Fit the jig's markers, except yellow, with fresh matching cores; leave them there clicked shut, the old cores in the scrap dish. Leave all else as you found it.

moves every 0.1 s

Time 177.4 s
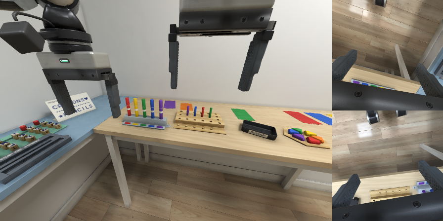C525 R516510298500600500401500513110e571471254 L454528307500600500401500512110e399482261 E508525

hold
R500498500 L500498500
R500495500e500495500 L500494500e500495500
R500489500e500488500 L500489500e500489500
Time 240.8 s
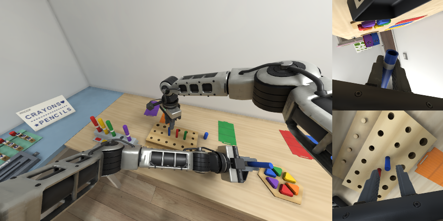C541 R502601343500600500451500587032e556524300 L579600295598521505505454589017e454578290 E505540

R500503500 L500500500512503500500
R500509500 L500500500533507501500
R500513500 L500500500548510502500
R500515500 L500500499553511503500
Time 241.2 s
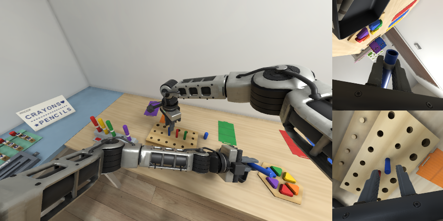C541 R502605343500600500451500587032e555526300 L579600295598521505515416553017e455576291 E505540

R500512500 L500500499553511503500
L500500500553511502500
L500500500541509501500
L500500500519504501500
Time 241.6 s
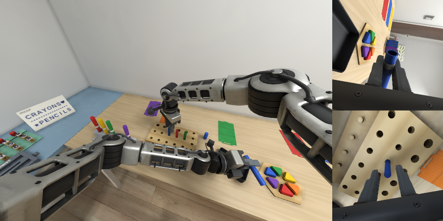C541 R502608343500600500451500587032e555528301 L579600295598521505521403487017e455574293 E505540

hold
L500500500500500500500
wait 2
R500500500500501500468
hold
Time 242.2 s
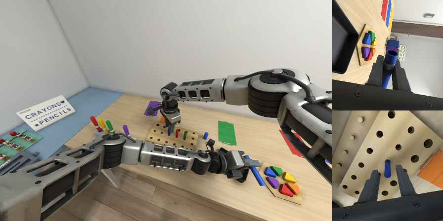C541 R502608343500600500451500587020e555528301 L579600295598521505521403486017e455574293 E505540

hold
hold
R500497500 L496500503502500501500
R500492500 L487499507507499502500
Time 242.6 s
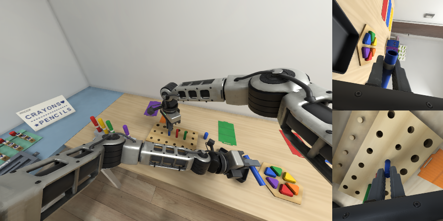C541 R502607342500600500452500587010e555528301 L579600295598521505522404485017e455573294 E505540

R500486500 L478499512511498504500
R500482500 L471499516514497505500
R500480500 L467499518517497505500
R500479500 L466498519517497506500
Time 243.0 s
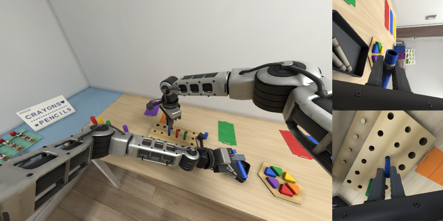C541 R502600343500600500452500587010e556524300 L567600301596526514529410467017e445568298 E505540

R500478500 L466498519517497506500
R500478500 L466498519517497506500
R500479500 L466498519517497505500
R500479500e500486498 L466498519517497505500
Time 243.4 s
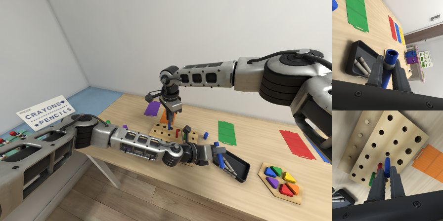C541 R502590343500600500452500588010e557519300 L552599310592529526539424447017e433560301 E505540

R500479500 L466498519517497506500
R500479500 L466497519517497506500
R500479500 L466498519517497506500
R500479500 L466498519517497506500e477488497
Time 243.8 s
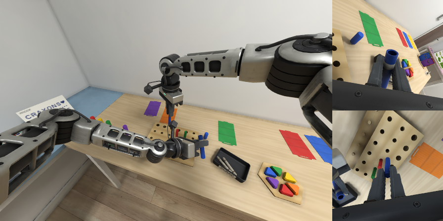C541 R502581343500600500452500587010e558513299 L537598318588529537547444432017e421555301 E505540

R500479499 L466497519517497505500e477490495
R499480497 L466497519517497505500
R498481494 L466497519517496506500
R497482491 L466497519518496506500
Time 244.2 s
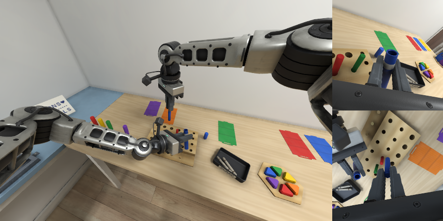C541 R501572341500600500452500587010e558509298 L522596326583525549555467423017e411551298 E505540

R496483489 L466497518518497505500
R495485486 L466497518517497505500
R495489485 L469496517515497505500
R496492486 L474497514513497505500e486495492
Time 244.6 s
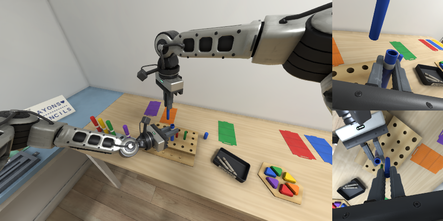C541 R499566336500600501452500587010e559504296 L507595334579518558560492420017e401550292 E505540

R497497490 L483499510509498503500
R498503495 L493499505
R499506499
hold
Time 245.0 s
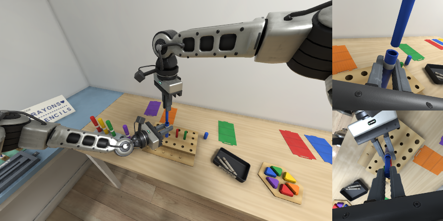C541 R498566333500600500452500588010e560504296 L503594336578516561561500421017e399549291 E505540

hold
hold
hold
R501501500
R501503501
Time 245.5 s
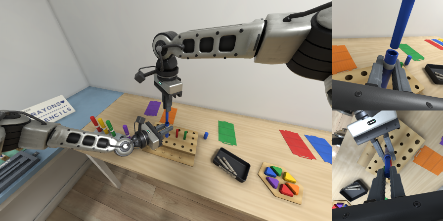C541 R499567333500600500452500587010e560504296 L503594336578516561561500421017e399549291 E505540

R501505501500500501500
R500511500
R500519500
R500528500
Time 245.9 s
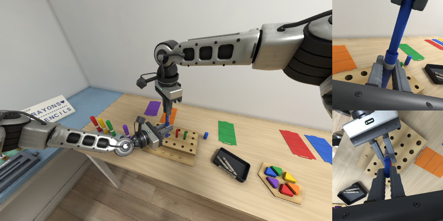C541 R499573333499600500452500587010e561507297 L503594336578516561562500421017e399549291 E505540

R500533500e497511504
R500530500e497511504
R500523500500500500500
R500513500
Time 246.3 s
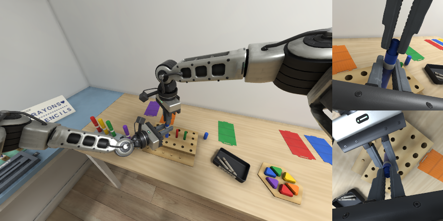C541 R499585333500600500452500587010e560512298 L503595336578516561561500421017e399550291 E505540

R500504500
hold
hold
R500500500500500500522
hold
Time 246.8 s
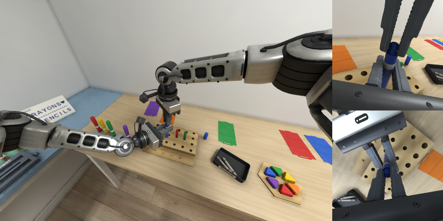C541 R499585333499600500452500587028e560513298 L503595336578516561561500421017e399550291 E505540

hold
hold
R500499500
R500497500
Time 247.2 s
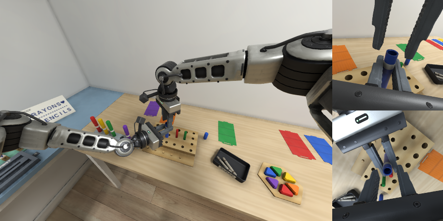C541 R499585333500600500452500587032e560513298 L503595336578516561561500421017e399550291 E505540

R509498501
R525503504
R539510506
R545517506
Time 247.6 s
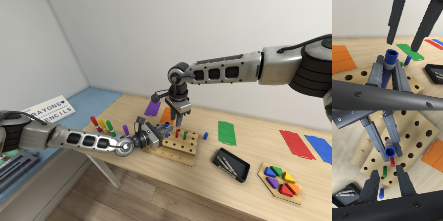C541 R510588335499600500452500588032e567513297 L503595336578516561561500421017e399550291 E505540

R547522506
R547523506
R547523506
R547522506e527509490
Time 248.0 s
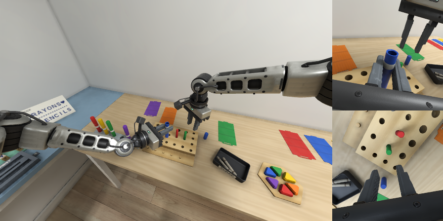C541 R531597338499600500452500587032e582518294 L503595336578516561561500421017e399549291 E505540

R547523506e524509490
R547522507
R539521505
R524520503
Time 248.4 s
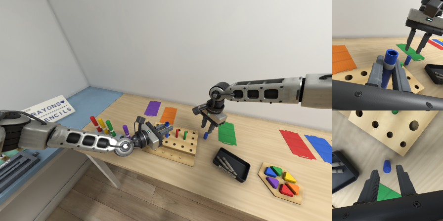C541 R549607340499600500452500587032e591522290 L503594336578516561561500421017e398549291 E505540

R511515502
R503507501
hold
hold
hold
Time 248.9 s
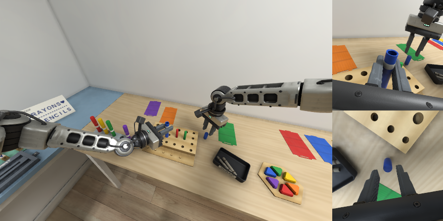C541 R551610340499600500452500588032e592525290 L503594336578516561561500421017e399549291 E505540

R499504500
R499510500
R500517500
R500520500
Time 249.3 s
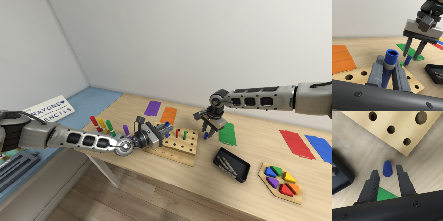C541 R550615340500600500452500587032e592527290 L503594336578516561561500421017e399549291 E505540

R500518500
R500514500
R500507500
hold
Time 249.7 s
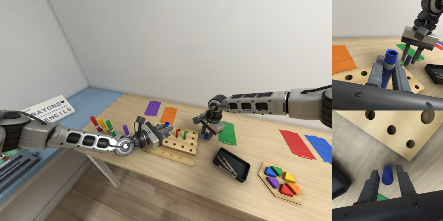C541 R550620340499600500452500587032e590530291 L503594336578516561561500421017e399549291 E505540

R500500500
hold
R500500500500500499468
hold
hold
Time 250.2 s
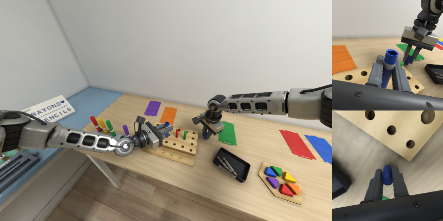C541 R550620340500600500452500587017e590530291 L503594336578516561561500421017e399549291 E505540

hold
R500498500
R500490500
R499480500
R495467499
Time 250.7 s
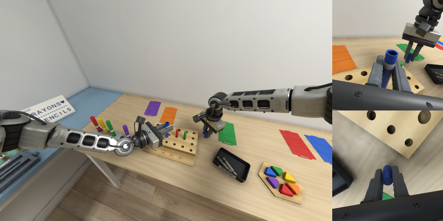C541 R550615340500600500452500587017e591528291 L503594336578516561561500421017e399549291 E505540

R488459499e500475498
R475462497
R463470495
R457474494
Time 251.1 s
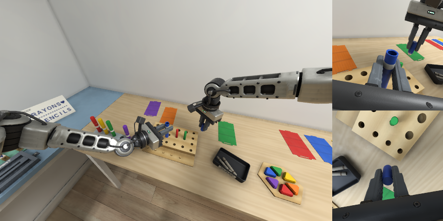C541 R540600339500600500452500588017e588519292 L503594336578516561561500421017e399549291 E505540

R456474494
R457474493
R457474494500500501500
R457474494e472486506
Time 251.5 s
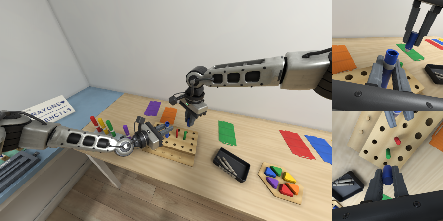C541 R521588336500600500452500587017e577514295 L503594336578516561561500421017e399549291 E505540

R457474494e470486505
R457474494e468487504
R459477494
R470488496
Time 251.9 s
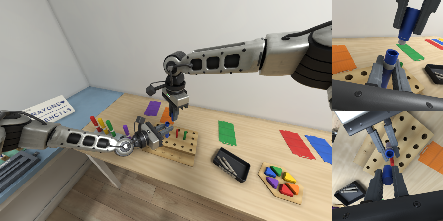C541 R503577333500600500451500587017e563508297 L503594336578516561562500421017e399549291 E505540

R483500498
R493504499
hold
hold
